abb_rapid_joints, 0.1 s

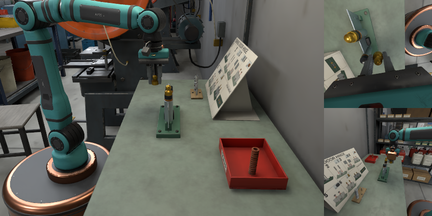R joints 19 -9 105 0 83 -108, 540 -163 174, 1 0 -100, -100 2 -1, 27. Camera 609 -1116 498, -4 91 -42, 100 4 -2
MoveAbsJ [18.9,-8.9,105.2,0.1,83.2,-107.9], vmax, fine, tool0;
g_MoveTo 27.0;

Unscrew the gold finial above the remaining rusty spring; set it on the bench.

MoveAbsJ [22.0,-11.5,113.4,-0.1,77.7,-111.0], vmax, fine, tool0;
g_MoveTo 0.0;
